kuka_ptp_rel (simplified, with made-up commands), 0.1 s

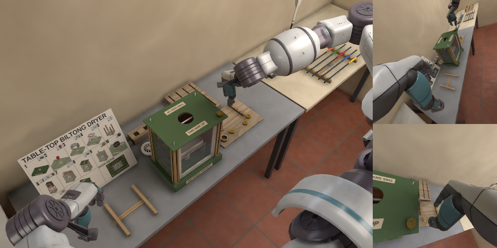R joints 103 47 -105 122 51 -90 108, 617 -176 324, -1 -1 -100, 86 -50 0, 20, tips 21 30 153, 22 87 155, 9 54 93. L joints 55 105 -50 114 122 -54 -41, 458 520 438, 0 0 -100, -70 71 0, 77, tips 21 -9 154, 30 -106 155, 6 -107 154. Torso joints 562. Base. Camera 11 572 1241, 50 -43 -75, -65 -76 0

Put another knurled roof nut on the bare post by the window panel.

R: PTP_REL {A1 -1.28, A2 1.86, A3 -0.75, A4 -1.50, A5 -1.55, A6 2.61, A7 -1.83}
R: GRIP(20.8)
L: PTP_REL {A1 -0.24, A2 -0.26, A3 -0.12, A4 -0.18, A5 -0.19, A6 -0.04, A7 0.04}
SET_torso({t1 1.4})
